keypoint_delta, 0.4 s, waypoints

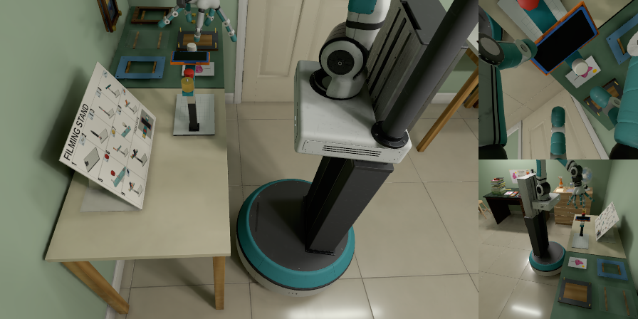R -107 504 922, -21 97 10, -2 -11 99, 79, tips 0 -47 147, 108 -35 134, 28 38 146, -28 39 146, -113 -37 129. Base. Camera 1647, 4 78 62, 100 -5 0

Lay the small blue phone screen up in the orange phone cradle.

R523479488475498509478485516i503499497m500500500r500500500l500500500 B500500500
